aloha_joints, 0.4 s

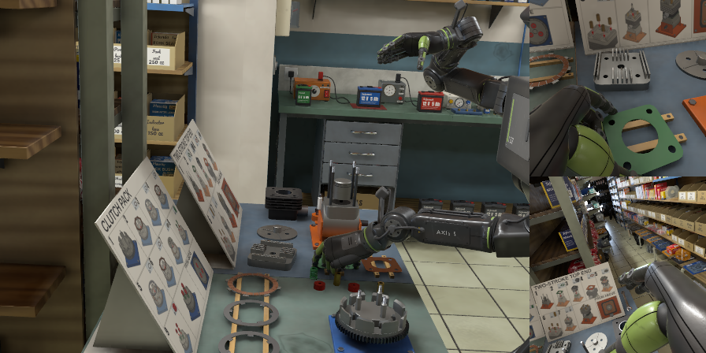R joints 97 66 -41 143 -107 92 -61, 380 -178 460, 53 62 -58, 82 -54 19, 96, tips 15 -12 123, 21 106 124, 4 106 125, -13 107 122, -28 104 102. L joints 42 51 -59 91 61 -32 50, 556 191 13, 5 -58 -82, -100 -7 -1, 57, tips 17 4 125, 15 -93 126, 6 -44 67, -9 -40 59, -21 -40 54. Torso joints 464. Base. Camera 733 1591 611, 0 -96 -27, -100 -1 5
[0.739, 0.891, -1.027, 1.589, 1.061, -0.567, 0.881, 0.59, 0.017, 0.004, 0.125, 0.015, -0.093, 0.126, 0.006, -0.044, 0.067, -0.009, -0.040, 0.059, -0.021, -0.040, 0.054, 1.687, 1.149, -0.708, 2.492, -1.874, 1.601, -1.062, 1.00, 0.015, -0.012, 0.123, 0.021, 0.106, 0.124, 0.004, 0.106, 0.125, -0.013, 0.107, 0.122, -0.028, 0.104, 0.102, 0.464, 0.000, 0.000, 0.000]

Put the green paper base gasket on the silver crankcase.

[0.757, 0.908, -1.010, 1.633, 1.054, -0.609, 0.911, 0.44, 0.015, -0.009, 0.126, 0.015, -0.083, 0.126, 0.006, -0.044, 0.063, -0.010, -0.041, 0.057, -0.021, -0.041, 0.051, 1.688, 1.150, -0.707, 2.493, -1.872, 1.602, -1.061, 1.00, 0.015, -0.012, 0.123, 0.021, 0.106, 0.124, 0.004, 0.106, 0.125, -0.013, 0.107, 0.122, -0.028, 0.104, 0.102, 0.464, 0.000, 0.000, 0.000]
